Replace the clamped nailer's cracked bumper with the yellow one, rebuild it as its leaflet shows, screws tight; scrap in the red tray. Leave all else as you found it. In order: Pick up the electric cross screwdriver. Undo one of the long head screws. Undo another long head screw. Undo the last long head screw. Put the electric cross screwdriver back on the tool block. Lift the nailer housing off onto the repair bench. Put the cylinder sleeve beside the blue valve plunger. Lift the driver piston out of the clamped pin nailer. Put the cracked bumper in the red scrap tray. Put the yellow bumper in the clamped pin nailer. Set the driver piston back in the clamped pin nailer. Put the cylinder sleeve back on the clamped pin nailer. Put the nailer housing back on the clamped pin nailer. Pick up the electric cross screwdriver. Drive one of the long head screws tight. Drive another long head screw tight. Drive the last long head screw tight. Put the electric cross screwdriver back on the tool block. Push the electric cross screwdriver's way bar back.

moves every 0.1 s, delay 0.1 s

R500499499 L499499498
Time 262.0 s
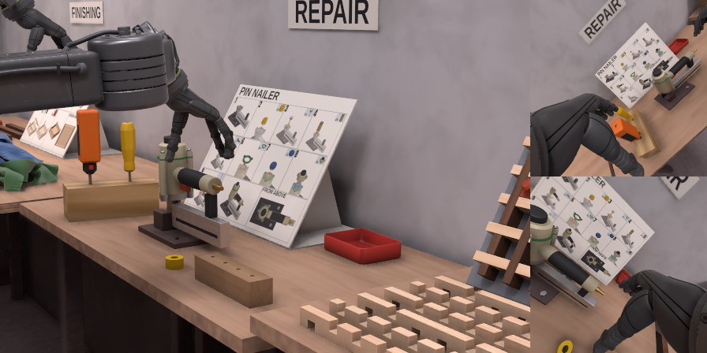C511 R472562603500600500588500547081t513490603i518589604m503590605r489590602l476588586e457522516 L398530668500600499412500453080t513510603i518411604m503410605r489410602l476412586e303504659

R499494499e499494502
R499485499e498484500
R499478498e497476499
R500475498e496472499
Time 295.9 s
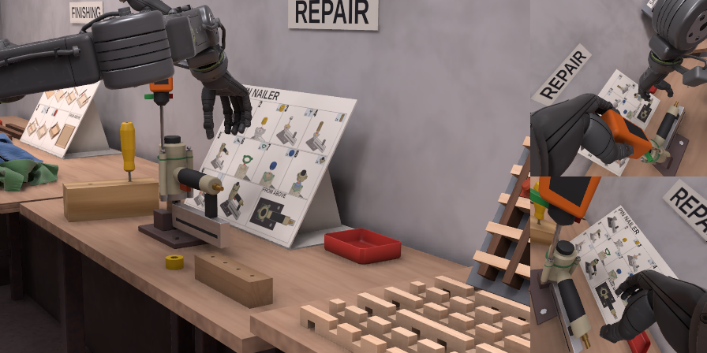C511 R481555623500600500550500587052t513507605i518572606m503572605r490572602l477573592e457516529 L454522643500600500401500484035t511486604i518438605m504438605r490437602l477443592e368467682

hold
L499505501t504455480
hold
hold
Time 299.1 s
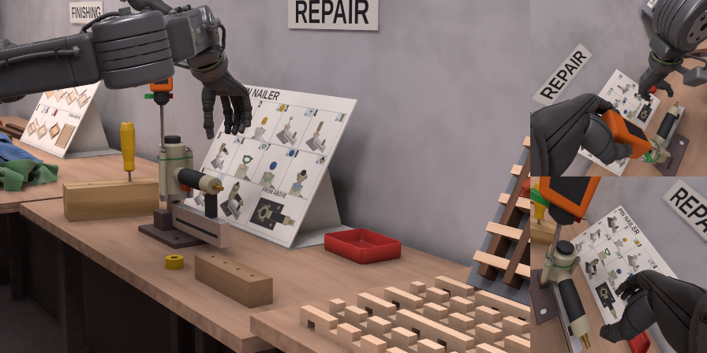C511 R481555623500600500550500587052t513507605i518572606m503572605r490572602l477573592e457516529 L454522643499600500401499484035t510486604i518438605m504437605r490436602l477443592e368467682

hold
hold
hold
hold
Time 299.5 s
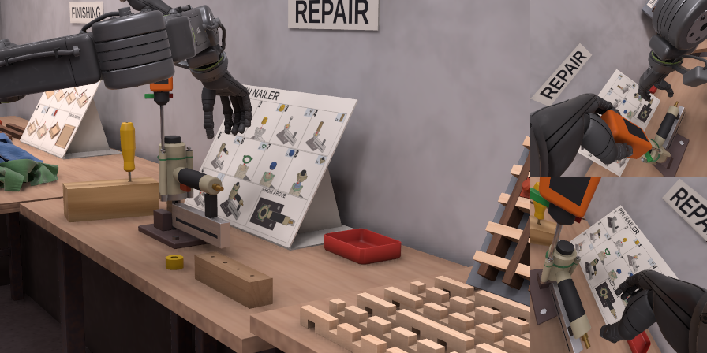C511 R481555623500600500550500587052t513507605i518572606m503572605r490572602l477573592e457516529 L454522643499600500401499484035t510486604i518438605m504437605r490436602l477443592e368467682

hold
hold
hold
hold
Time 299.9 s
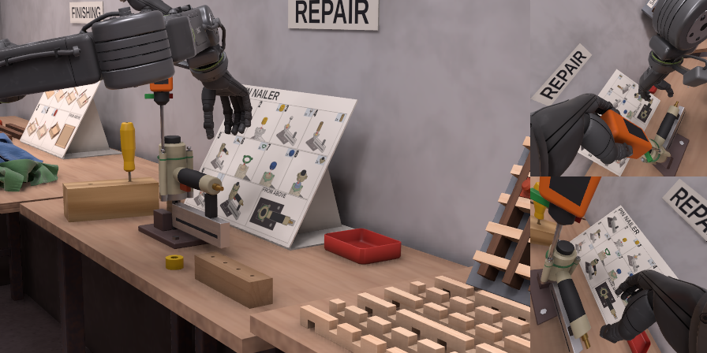C511 R481555623500600500550500587052t513507605i518572606m503572605r490572602l477573592e457516529 L454522643499600500401499484035t510486604i518438605m504437605r490436602l477443592e368467682

hold
hold
hold
hold
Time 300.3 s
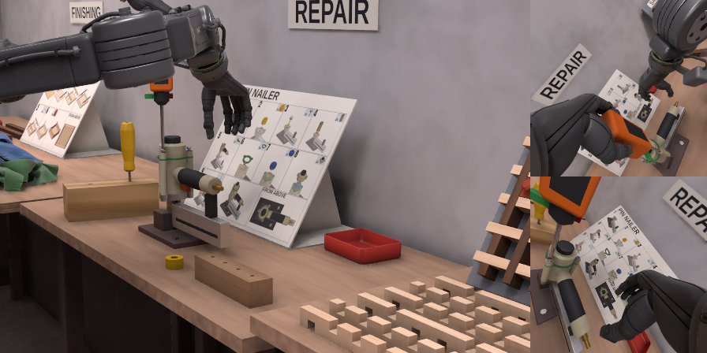C511 R481555623500600500550500587052t513507605i518572606m503572605r490572602l477573592e457516529 L454522643499600500401499484035t510486604i518438605m504437605r490436602l477443592e368467682

hold
hold
hold
hold
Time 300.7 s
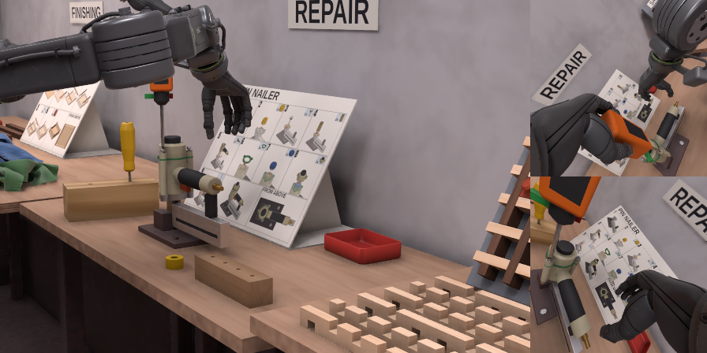C511 R481555623500600500550500587052t513507605i518572606m503572605r490572602l477573592e457516529 L454522643499600500401499484035t510486604i518438605m504437605r490436602l477443592e368467682

hold
hold
hold
hold
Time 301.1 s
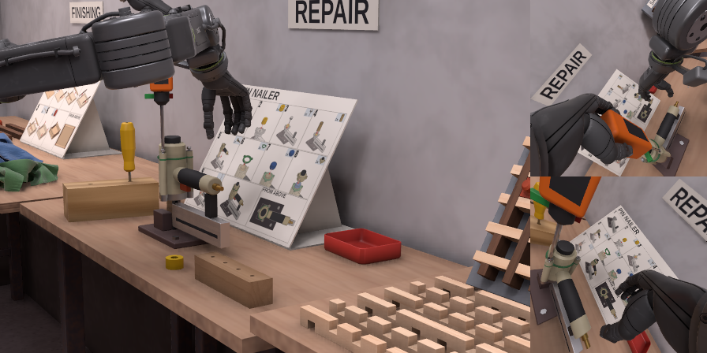C511 R481555623500600500550500587052t513507605i518572606m503572605r490572602l477573592e457516529 L454522643499600500401499484035t510486604i518438605m504437605r490436602l477443592e368467682

hold
hold
L498496500
L498489500
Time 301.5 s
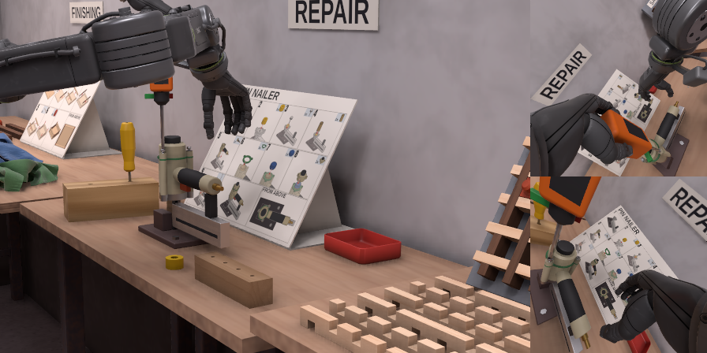C511 R481555623500600500550500587052t513507605i518572606m503572605r490572602l477573592e457516529 L454522643499600500401499484035t510486604i518438605m504437605r490436602l477443592e368467682

L498482501500501500500
R497499501500501500500 L496479503500502500500
R490500507500503499500 L488483509500506500500
R484501514499507499500 L479491517500510500500
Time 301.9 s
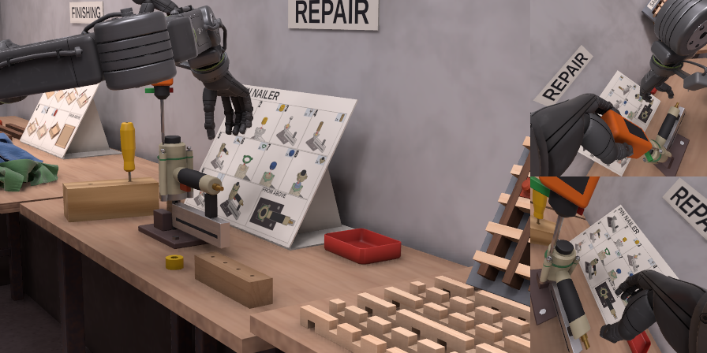C511 R482555623500600500550500587052t513507605i518572606m503572605r490572602l477573592e457516529 L454518644499600500401499485035t510486604i518438605m504437605r490436602l477443592e367467682

R477504523498512498500 L471498526500516500500e474510537
R472506529497516498500 L467504531500521500500e470517544
R470507530497518497500 L466507532500524500500e471523547
R472508528498518497500 L467509530500525500500e473528546
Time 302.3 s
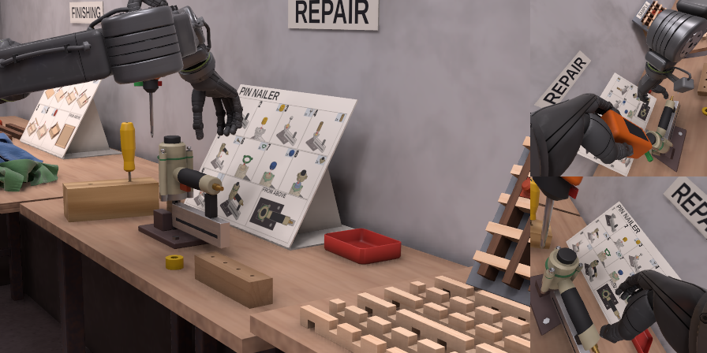C511 R476556629501600498559501581052t513507605i518572606m503572605r490572602l477573592e459513535 L447516651499600500400499500035t510486604i518438605m504437605r490436602l477443592e360469693

R475509524498516497500e507485542 L469509528500525500500e475531543
R477510521498515497500e503482541 L471510527500525500500e477533539
R480512519498513498500e500479541 L472510526500525501500
R482514516499512498500e498480537 L472510525500525501500
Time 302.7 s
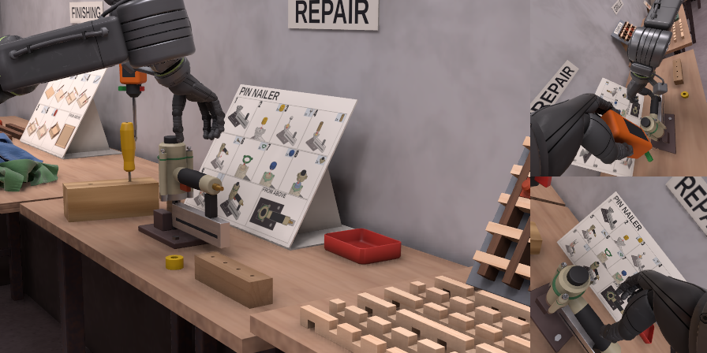C511 R468559637503600495573501568052t513507605i518572606m503572605r490572602l477573592e462509548 L437520660500600501404500527035t510486604i518438605m504437605r490436602l477443592e351478707

R487517512499509499500e497483531 L473511525500525501500
R491517507499506499500e496485524 L473511524500525500500
R496515503e497490515 L474512524500525500500
R498512500e497492510 L474513524500525500500
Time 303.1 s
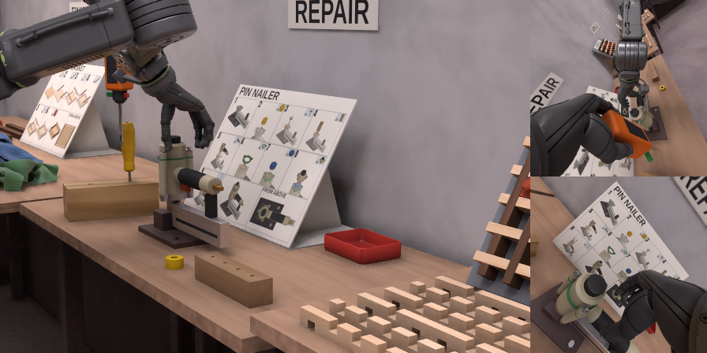C511 R463564642504600493581501559052t513507605i518572606m503572605r490572602l477573592e461503559 L429524669500600501415499553035t510486604i518438605m504437605r490436602l477443592e345489717

R499507499500501500500 L474514524500525500500
L474514523500524501500
L475514522501523501500
L476515521501521501500
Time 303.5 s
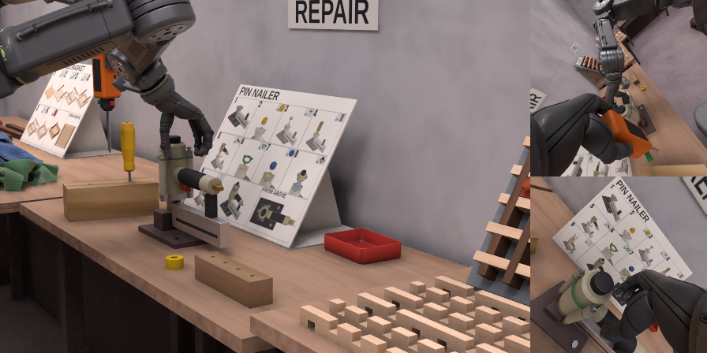C511 R463567642504600492582501558052t513507605i518572606m503572605r490572602l477573592e461501561 L421528677501600500432500574035t510486604i518438605m504437605r490436602l477443592e339499722

L478515520501519501500
L479516518500517501500
L481516516500515501500t505455480
L484517514500514500500
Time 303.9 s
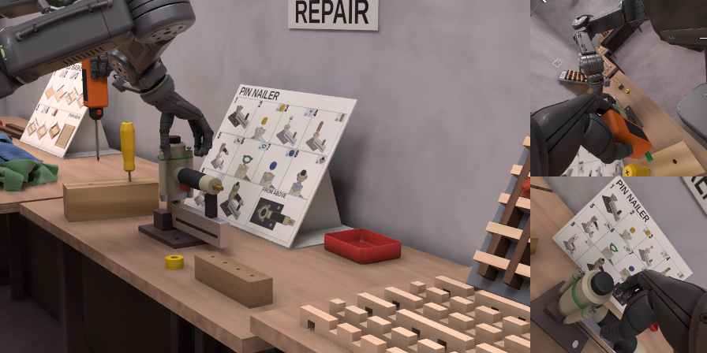C511 R463567643504600492582501558052t513507605i518572606m503572605r490572602l477573592e461501561 L413534684500600501450499587035t510486604i518438605m504437605r490436602l477443592e335505725

L488518510500511500500e494509502
L492519506500508500500
L495516503
L497511500
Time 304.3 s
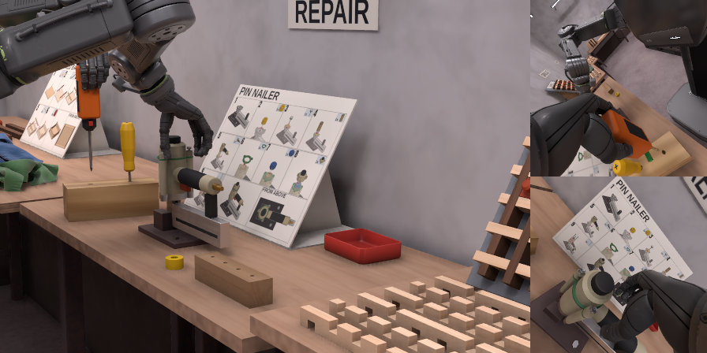C511 R463568643504600492582501558052t513507605i518572606m503572605r490572602l477573592e461501561 L409540689501600501462500593035t510486604i518438605m504437605r490436602l477443592e332509726

L499506499501501500500
hold
hold
hold
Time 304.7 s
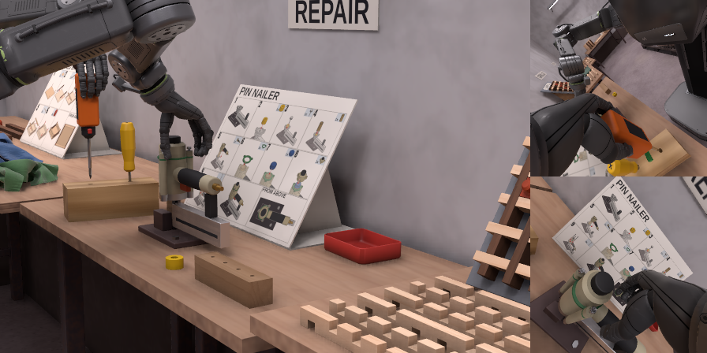C511 R463567643504600492582501558052t513507605i518572606m503572605r490572602l477573592e461501561 L409543689500600501464499593035t510486604i518438605m504437605r490436602l477443592e331511726

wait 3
R500500498 L500498497
hold
hold
R500499498
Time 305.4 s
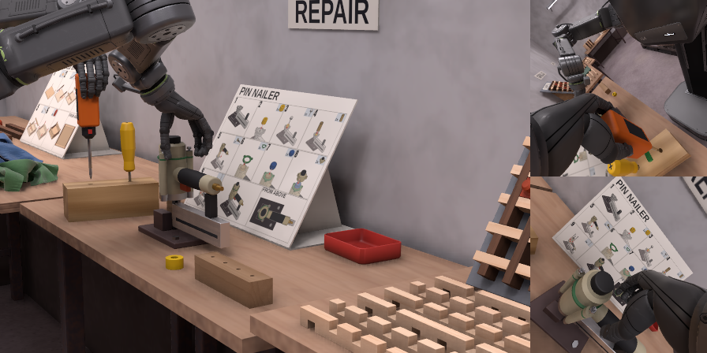C511 R463568642504600492582501558052t513507605i518572606m503572605r490572602l477573592e461501561 L409543689500600501464499593035t510486604i518438605m504437605r490436602l477443592e332510726

hold
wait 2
Lt504455480m500516495
hold
hold
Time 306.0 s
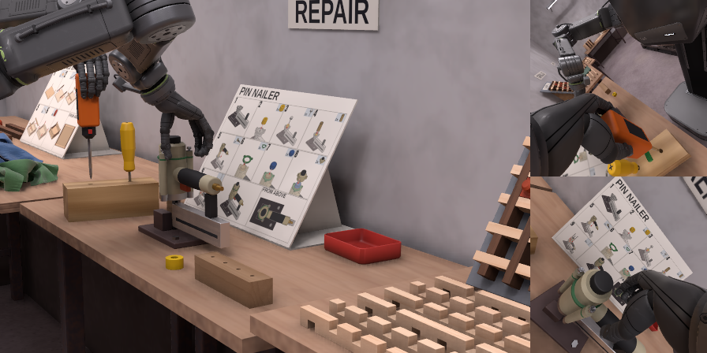C511 R463567642504600492582501558052t513507605i518572606m503572605r490572602l477573592e461501561 L409543689500600501464499593035t510486604i518438605m504437605r490436602l477443592e332510726

L499500499
L498501498500500501500
L498506498
L499511498
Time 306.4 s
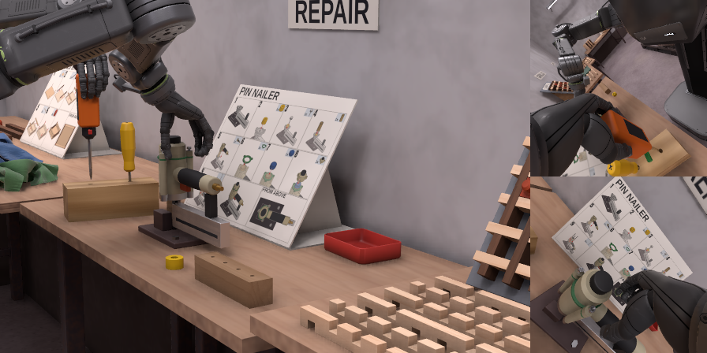C511 R463567642504600492582501558052t513507605i518572606m503572605r490572602l477573592e461501561 L409544689500600501464499593035t509486604i518438605m504437605r490436603l477443592e332511726

L499517499
L499521499
L499525499
L499528499
